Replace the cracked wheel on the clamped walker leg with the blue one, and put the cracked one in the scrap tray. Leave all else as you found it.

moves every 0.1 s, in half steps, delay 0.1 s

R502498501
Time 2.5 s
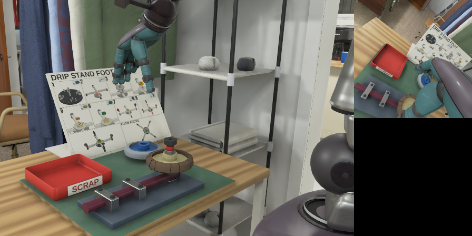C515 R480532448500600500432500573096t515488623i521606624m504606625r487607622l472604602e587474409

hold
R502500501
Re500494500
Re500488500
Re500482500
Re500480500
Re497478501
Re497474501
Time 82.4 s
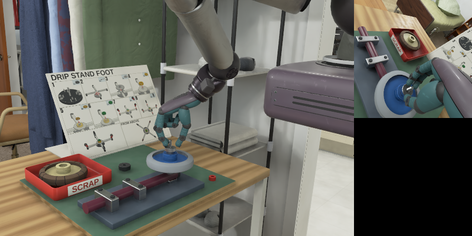C515 R501575476496600501402496518017t515529624i523560625m506562625r490540566l479539559e496471415

Rt500504500
hold
R503502499t500501500m500499500
R503506499500502500500t500505499i500497500m500496499r500500499l500500499
R503510499500520500500t500502500i500499500m500499500r499500500l501500500e500502485
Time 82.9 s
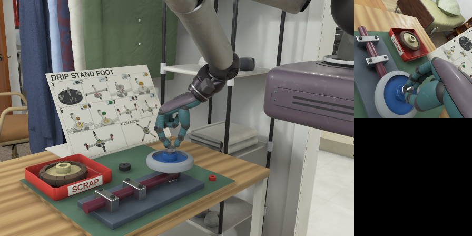C515 R501575476496600501402496518011t515533624i523559625m506559625r490540566l479539559e496471415

R503510499500544500500t500507498i500497499m500497499r500500499l500500499e502490468
R503510497500564500500t499499501i500502501m500502501r500500501l500500501e503480450
R503512497500574500500i501503501m500503501e506474442
R503514497500578500500i501505501e509472437
R503516497501578498500t501497501m501503501e512476438
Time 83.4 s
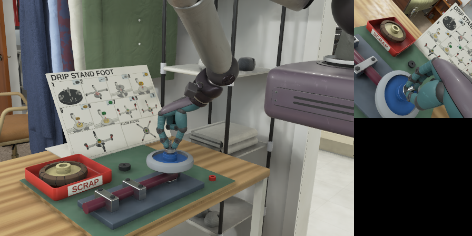C515 R501576476496600502416495554005t514536624i523556625m506558625r490540566l479539560e497468408

R503518497501566498500t502497501i500506502m501503501e509486445
R503524497501552498500i500505502e505502457
R503526497500534500500t503496501i500505502
R503530497499520497500
Rt504496501i501506502
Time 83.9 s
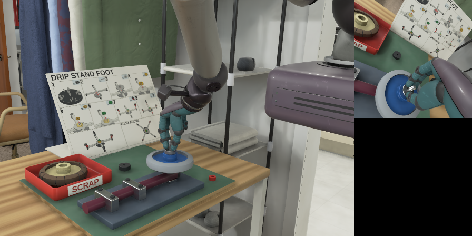C515 R501577476496600505446494584008t513536624i523557625m507560625r490540566l479539560e499463398

R503530499497504497500t504496501m499501502
Rm499500502
Ri502507502
Rt503496501
Rt503489501i502515502m500508502
Rt503478501i502527501m499519502
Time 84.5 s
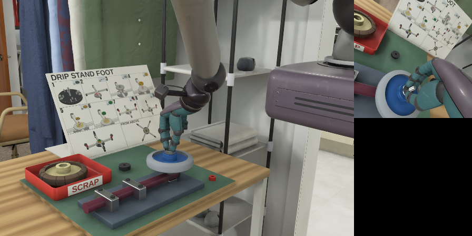C515 R501577476496600505448494585008t515535624i523557625m506559625r490540566l479539560e500462398

Rt503475501i502530501m499522502
Rt502477501i501529501m499522502
Rt498498500i500508500m500521504
Rt497506500i499492500m500523507
Rt498508500i499488500m501524508
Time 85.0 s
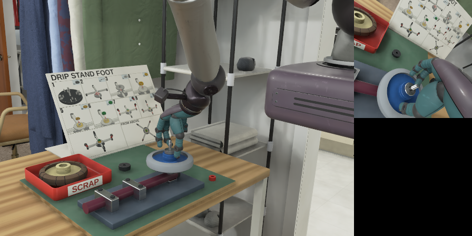C515 R501579476497600505448494585050t518511625i525587625m505566619r490540566l479539560e499464397

Rm501525509
Ri500496500m501527509
Rm501528509
R501512503m500514505
R502476501m500488499
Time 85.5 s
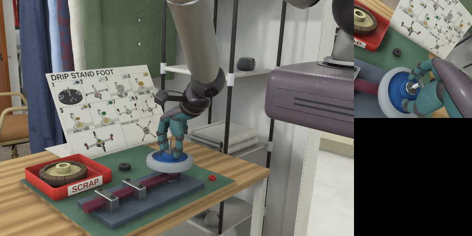C515 R501581476498600504448495585049t516519625i524575625m507591628r490540566l479539560e499466397

R503448497m500482498
R503430499m500487497
R508428501m500494498e532422500
R535436514e527436518
R568452528498502499500e518454542
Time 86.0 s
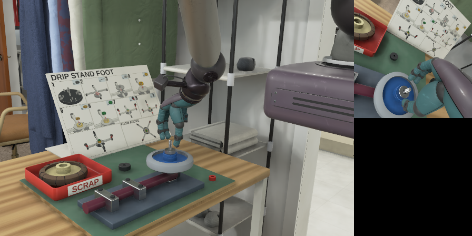C515 R501571476498600504448495585041t516519625i524574625m507575625r490540566l479539560e503453398

R601474543496506498500e505480573
R617500552494506498500e490510598
R614536549494506498500e473556603
R600572541
R566606525499502497500
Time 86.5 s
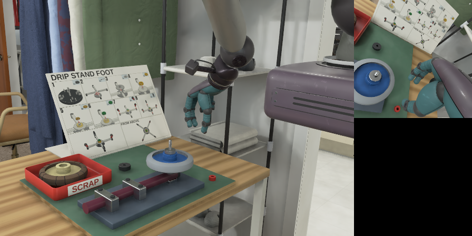C515 R521567485499600501451498587040t516519625i524574625m507575625r490540566l479539560e503451414

R536624513e465644553
R514620503e476636527
R506604500e485610515
R503566499e494568509
Re498530504
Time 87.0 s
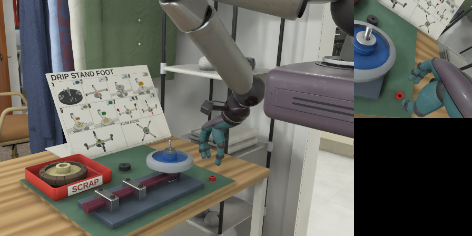C515 R529592488500600501451500587040t516519625i524574625m507575625r490540566l479539560e496480426

hold
hold
R504514500497500501500t499505500i500495500m500495500
R509528499e502530512
R509536499t500505500i500495500m500495500e501538509
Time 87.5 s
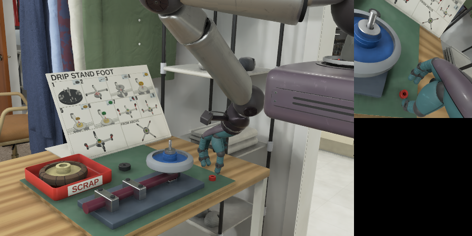C515 R529596488500600500451500587038t515520625i524573625m507574625r490540566l479539560e496484427

R504530500t500505500i500495500m500495500e499532502
R502522501t500505500i500495500m500495500e500522500
R502514501t500505500i500495500m500495500
Rt500505500i500495500m500495500
R503502499t500505500i500495500m500495500
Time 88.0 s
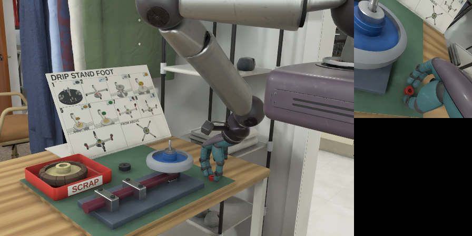C515 R530603488500600500451500587022t515528625i524565625m507565625r490540566l479539560e496491428

Rt500505500i500495500m500495500
Ri500494500m500495500
Rt500503499i500499499m500499499
R503496499t501508498i499498499m499498499r500500499l500500499
R504480500t501513496i499496498m499496498r500500497l501500497
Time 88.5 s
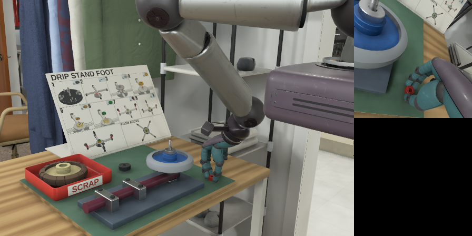C515 R530603488500600500451500587014t515531625i524559626m507560626r490540566l479539560e496491428

R502456501t501514495i499494498m500494497
R502426501t501512496r500500497l501500497e501430492
R502406501t501512496i498492498m500493497r500500497l501500498e505412487
R503390499i498493498r500500497l500500498e511390483
R501384498r500500497l500500498e521376480
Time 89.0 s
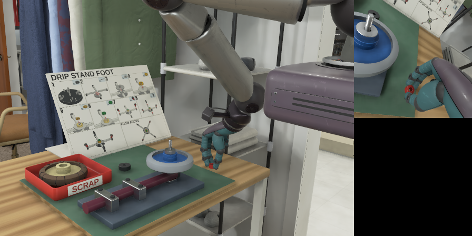C515 R530592488500600500451500587012t515533624i524560625m507561625r490540562l479539556e496480427

R487384495500496500500e530370469
R469394487500488500500r500501497l500501498e535376456
R437424474500476500500e532404444
R413458464500466500500e523438443
R394482459500458500500r499501498l500501498e514466445
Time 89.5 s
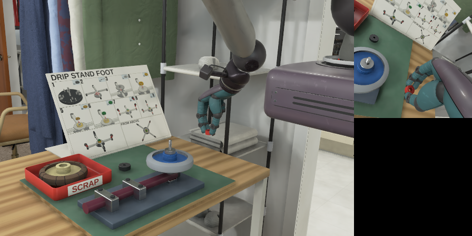C515 R524568486500600500446500584012t515533624i524560626m506560625r491541558l479540553e503453419

R392496458498458499500e508482454
R407512464499464502500
R432524472499472502500r500502499l500501499
R462522482
hold
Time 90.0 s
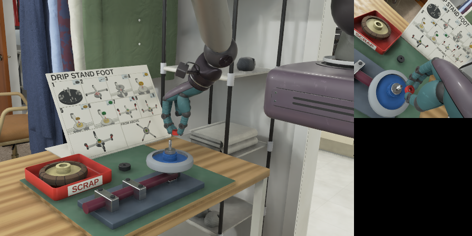C515 R502568477500600500424500565012t515533624i524560626m506560625r490542556l478542551e504450409

hold
R504498502500500500500
hold
hold
R503500499
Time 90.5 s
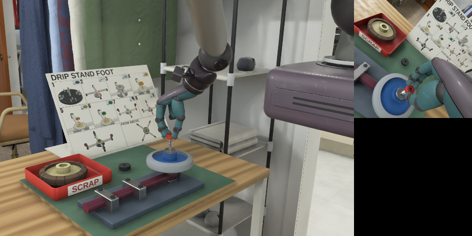C515 R500569477500600499422500563012t515533624i524560626m506560625r490543556l478542551e503451409

R505502498502500501500
R505504498
R504506500
R502508501
R502508501
R503508499
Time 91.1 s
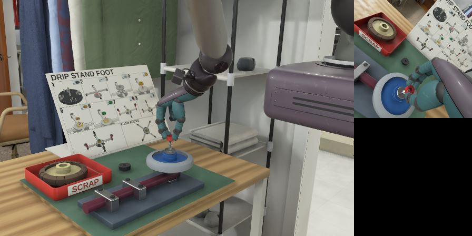C515 R500570476500600500422500563012t515533624i524560626m506560625r490543556l478542551e502453409

R503508499
hold
hold
hold
R503494497
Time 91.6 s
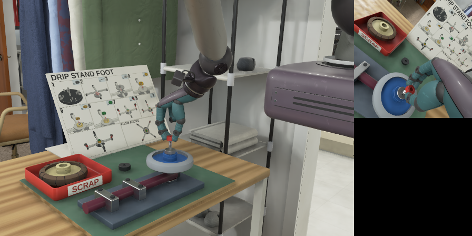C515 R500571477500600500422500563012t515533624i524559625m506560625r490543556l478542551e502454409

R505486498
R505486498
R504490500
hold
Rt500512497
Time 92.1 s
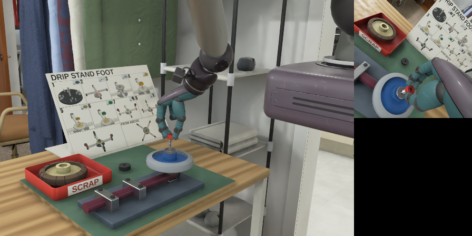C515 R501569476500600500422500563012t515533624i524559625m506560625r490543556l478542551e503452409

hold
hold
R501500498
R502500496
R502504496e497508492
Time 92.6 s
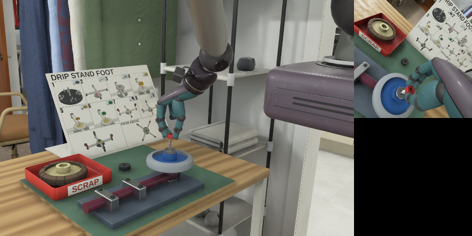C515 R500569476500600500422500563012t514533625i524559625m506560625r490543556l478542551e503451409

R503506497e495510496
R503506499e494510498
R502506501e496508500
R502506501e497508501
R503506499e497508501
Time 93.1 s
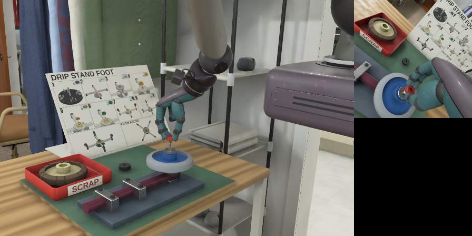C515 R500571476500600500422500562012t514533625i524559625m506560625r490543556l478542551e502453408

Re498504499
Rt502513496
hold
hold
R504510500
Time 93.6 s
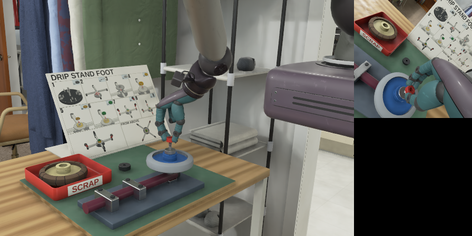C515 R500571476500600500422500563012t514533625i524559625m506560625r490543556l478542551e502454408

R504520500
R504526500
R503522499
R503514499
hold
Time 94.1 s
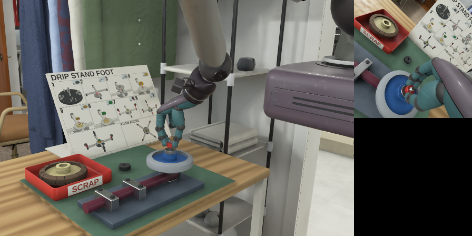C515 R500575476500600500422500562012t515533625i524559625m506560625r490543556l478542551e500458409

hold
hold
Rt501510497i499495498m500496498
Rt500503499i500498499m500498499
Rt500499500i500501500m500501500
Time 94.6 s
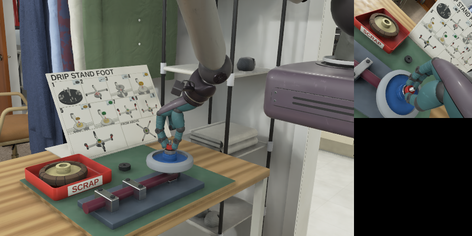C515 R500576476500600500422500563012t514533625i524559625m506561625r490543556l478542551e500459409

Rt500497500i500503500m500503500
Rt500495500i500505500m500505500
R502498501t501484500i500517500m500517500r500498504l500498503
R502498501t501481500i500520500m500519500l500499503
Rm500514500r500498507l501498506
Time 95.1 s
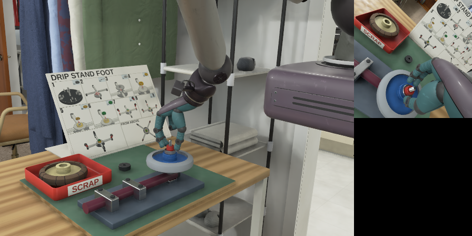C515 R500576476500600500422500562035t515522625i524571626m506573625r490542558l478541552e500459409

Rr500500504l501499503
Rt500498500r500500502l501498503
Rr500500502l501499503
hold
R503496499r500500502l500500502
R503484499r500500502e506488496
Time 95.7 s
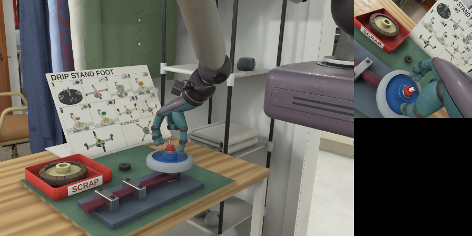C515 R500576476500600500422500563056t515511625i524582625m506582625r490541564l479539559e500459409

R503468499e513472495
R504458502r500499501e517458494
R498454504500498500500e521452496
R479456520498490499500e521456513
R452460539500482500500
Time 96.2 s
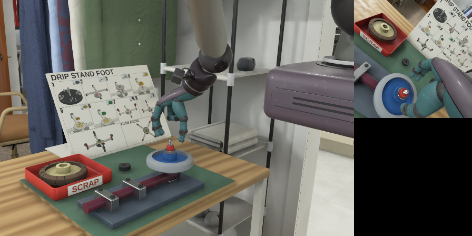C515 R500569476500600500421500562056t515511625i524582625m506582625r490540566l479539559e503452408

R426472560500472500500
R408488572500466500500e501504567
R401504578500464500500e492528572
R402518577499464502500e485550574
R412544568499468502500
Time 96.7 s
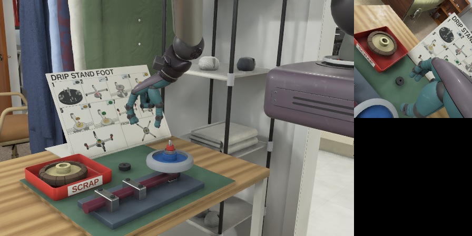C515 R481566490501600500409501542056t515511625i524582625m506582625r490540566l479539559e504450419

R427572557499472502500
R452600539502482501500
R474616522501490503500e482606544
R491612507501496503500
R500596500
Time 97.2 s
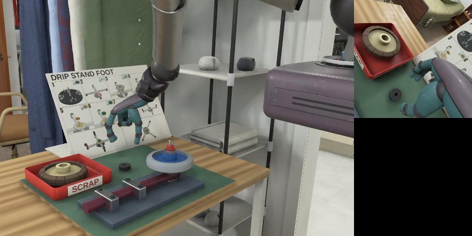C515 R467585501501600500403501526056t515511625i524582625m506582625r490540566l479539559e500468434

R503560499
hold
hold
hold
R504514500t500505500i500495500m500495500
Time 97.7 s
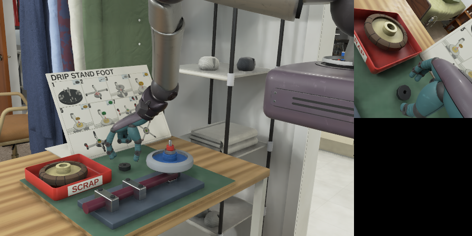C515 R467595501500600500403500526056t515511625i524582625m506582625r490540566l479539559e499479437

R504530502
R504536502i500495500m500495500
R504532500t500504500i500495500m500495500
R503520499t500504500i500495500m500495500
R503514499t500504500i500495500m500495500
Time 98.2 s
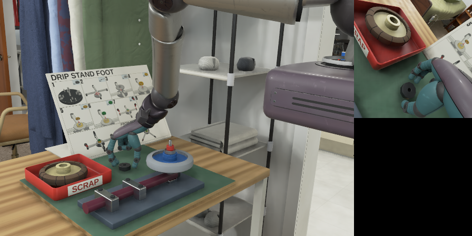C515 R467601501500600500403500526043t515517625i524575625m506575625r490540566l479539559e499483439

Rt500505500i500495500m500495500
R503502499t500505500i500495500m500495500
Rt500505500i500495500m500495500
Rt500505500i500495500m500495500
Rt500502499i500499500m500499500
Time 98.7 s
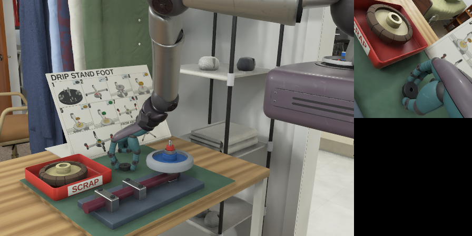C515 R467603501500600500403500526031t515522625i524568626m506568625r490540566l479539559e499485439

R502496501t500509498i499497499m500497499r500500499
R502478501t501516496i499495498m500494497r500500497l501501498e497490490
R502454501t501519495i499492498m499492497
R503422499r500500497l501500497
R504400500500496500500i499492498m499491497r500500497l500500498
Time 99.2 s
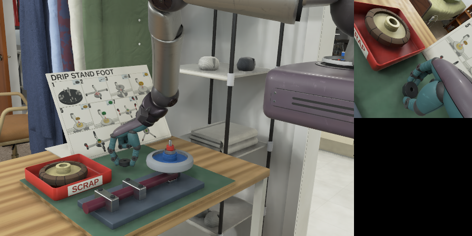C515 R467598501500600500403500526029t515524624i524568625m506568625r490540563l479540557e499483438

R508382497500478500500i499491498m500491497l500500498
R514380493500454500500r500500497l500500498e516426498
R521398487500420500500e518452518
R529424482498394499500r500501497l500501498e517484537
R532448479498378499500e516508550
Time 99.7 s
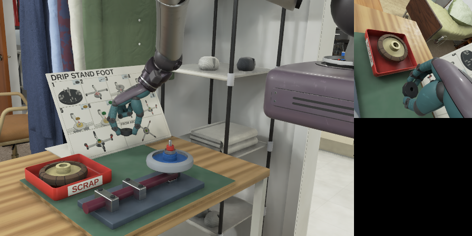C515 R469574499499600501400500493028t515524624i524567625m506568625r490540559l479539554e502466436

R534462479498372499500l500501498e513526548
R535474478498372499500r499501498l500501498
R535482478498370499500
R535486478498370499500
R535490478498370499500r500502499l500501499
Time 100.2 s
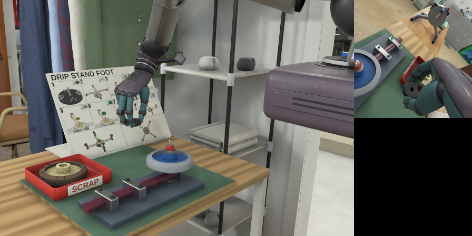C515 R476566494500600501451500413028t515524624i524567625m506568625r490541556l478541551e504470445

R533494477498372499500
R533496477498372499500
R531498476499372497500
R531500476499370497500
R531500476501370498500
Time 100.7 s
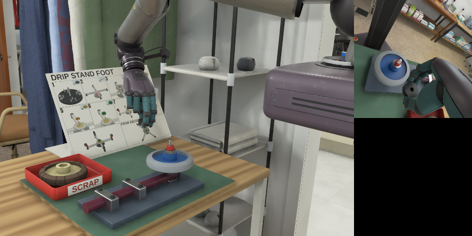C515 R483565489500600500547501412028t515524624i524567625m506568625r490543556l478542551e501477441

R533500477500370500500
R533500477498370499500
R533500477499370497500
R531500476501370498500e499488348
R531500476501370498500e510498338
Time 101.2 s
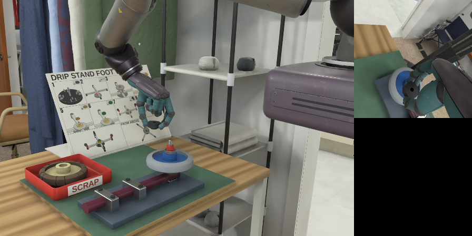C515 R490565484499600500600501492028t515524624i524567625m506568625r490543556l478542551e496475415

R533500477501370498500e522502340
R532498479503370499500e533484360
R532498479503370499500e540456391
R532500479502372501500e541430432
R532514481503382499500e532410491
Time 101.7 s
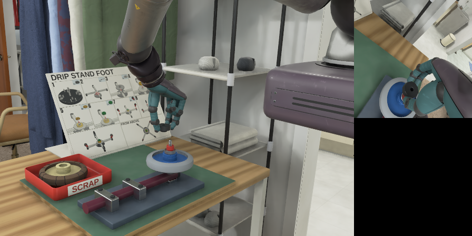C515 R496565479500600499561501580028t515524624i524567625m506568625r490543556l478542551e501470384

R528524483503400499500e523398550
R518520488503434499500e513424559
hold
hold
hold
